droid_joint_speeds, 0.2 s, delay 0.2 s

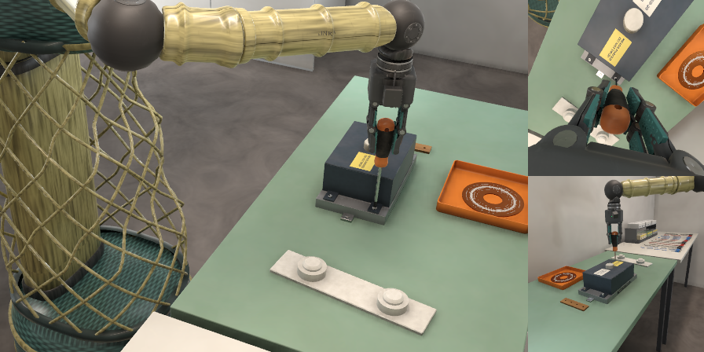R joints 82 37 90 87 -96 -84 122, 834 -154 1011, 0 1 -100, 95 33 0, 30. Torso joints 806. Camera 1088 -1362 1701, -32 78 -54, 92 40 3

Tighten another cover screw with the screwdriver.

[0.03, -0.01, -0.04, -0.01, 0.04, 0.02, -1.78, 0.81, -0.006]
